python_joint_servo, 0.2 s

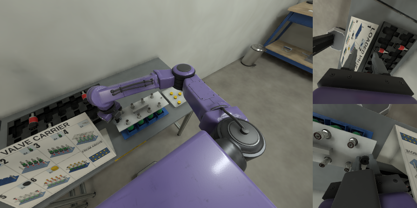R joints 83 21 91 101 -62 -109 -93, 440 -1 133, 1 0 -100, -47 88 0, 27. L joints 125 75 75 98 -26 -138 -3, 460 420 331, 0 0 -100, 98 20 0, 45. Torso joints 824. Base. Head -33 56. Camera 109 -39 668, 47 -30 -83, -54 -84 0
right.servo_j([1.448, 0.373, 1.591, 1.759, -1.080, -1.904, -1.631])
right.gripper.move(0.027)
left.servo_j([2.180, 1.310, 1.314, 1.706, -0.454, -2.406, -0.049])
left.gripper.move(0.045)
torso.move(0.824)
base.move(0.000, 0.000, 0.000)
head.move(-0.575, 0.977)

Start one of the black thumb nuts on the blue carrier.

right.servo_j([1.538, 0.367, 1.494, 1.754, -1.059, -1.800, -1.004])
right.gripper.move(0.000)
left.servo_j([2.178, 1.306, 1.314, 1.703, -0.455, -2.404, -0.051])
